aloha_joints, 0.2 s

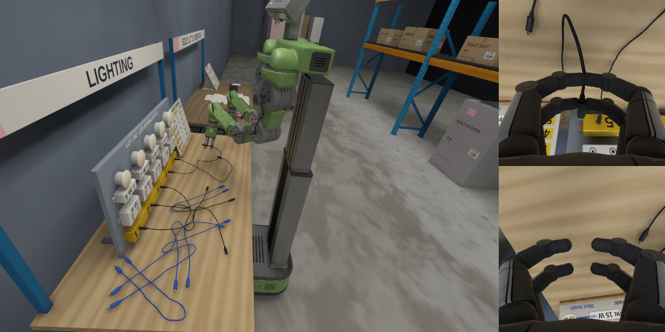R joints 57 -31 65 69 133 130 -3, 271 -486 918, 0 0 -100, 18 98 0, 22, tips 18 -19 131, 18 19 131, -18 19 131, -18 -20 131. L joints -56 12 39 48 32 -116 4, 391 -215 920, 14 0 -99, 0 100 0, 0, tips 19 7 130, 18 -4 129, -18 -11 129, -18 12 129. Torso joints 812. Base. Camera 215 1089 1636, -6 -84 -54, -100 1 10
[-0.980, 0.203, 0.685, 0.846, 0.563, -2.029, 0.068, 0.00, 0.019, 0.007, 0.130, 0.018, -0.004, 0.129, -0.018, -0.011, 0.129, -0.018, 0.012, 0.129, 0.987, -0.537, 1.136, 1.206, 2.325, 2.268, -0.056, 0.18, 0.018, -0.019, 0.131, 0.018, 0.019, 0.131, -0.018, 0.019, 0.131, -0.018, -0.020, 0.131, 0.812, 0.000, 0.000, 0.000]

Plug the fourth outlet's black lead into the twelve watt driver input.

[-0.979, 0.202, 0.686, 0.847, 0.563, -2.030, 0.068, 0.00, 0.019, -0.007, 0.120, 0.018, 0.017, 0.115, -0.018, 0.010, 0.115, -0.018, -0.009, 0.116, 0.986, -0.539, 1.137, 1.207, 2.325, 2.268, -0.056, 0.18, 0.018, -0.020, 0.131, 0.018, 0.019, 0.131, -0.018, 0.020, 0.131, -0.018, -0.019, 0.131, 0.812, 0.007, -0.004, 0.000]
